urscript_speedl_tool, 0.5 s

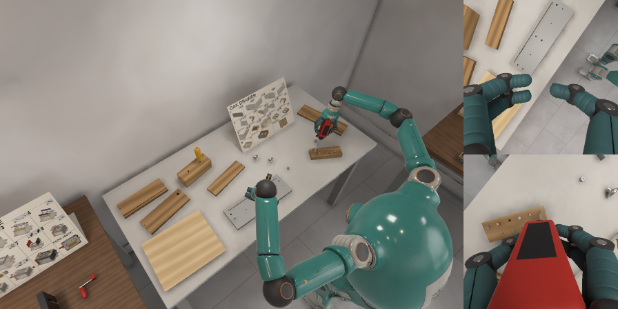R 475 1221 1058, -16 96 -23, -98 -14 13, 35, tips 0 -27 144, 12 24 145, -12 25 146. L 102 1068 571, 2 93 36, 93 12 -36, 22, tips 0 20 130, 12 -19 131, -12 -19 131. Base. Camera 1403, -1 80 60, 100 2 0

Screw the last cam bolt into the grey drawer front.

speedl(in_tool([0.004, 0.002, -0.018, 0.01, -0.02, 0.00]), a=5) # right
rq_move(214) # right
set_thumb([0.000, 0.000, 0.000]) # right
set_index([0.000, 0.000, 0.000]) # right
set_middle([0.000, 0.000, 0.000]) # right
speedl(in_tool([0.000, 0.000, 0.000, 0.00, 0.00, 0.00]), a=5) # left
rq_move(211) # left
set_thumb([0.000, 0.000, 0.000]) # left
set_index([0.000, 0.000, 0.000]) # left
set_middle([0.000, 0.000, 0.000]) # left
set_base([0.000, 0.000, 0.000])
